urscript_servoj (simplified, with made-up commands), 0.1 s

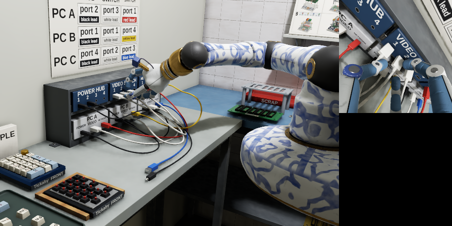R joints 57 92 90 130 -146 75 148, 610 44 126, 83 3 -56, 23 -93 29, 32, tips 0 -24 147, 20 12 146, -21 13 146. Torso joints 511. Base. Camera -35 862 383, 50 -82 -29, -84 -54 6
servoj([0.9957, 1.6065, 1.5751, 2.2720, -2.5396, 1.3111, 2.5744])
rq_move(198)
set_thumb([0.000, -0.024, 0.147])
set_index([0.020, 0.012, 0.146])
set_middle([-0.021, 0.013, 0.146])
set_torso([0.511])
set_base([0.000, 0.000, 0.0000])

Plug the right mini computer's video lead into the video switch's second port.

servoj([1.0029, 1.5952, 1.5917, 2.2899, -2.5206, 1.3230, 2.5760])
rq_move(197)
set_thumb([0.000, -0.025, 0.146])
set_middle([-0.021, 0.013, 0.147])
set_base([0.000, 0.000, 0.0001])
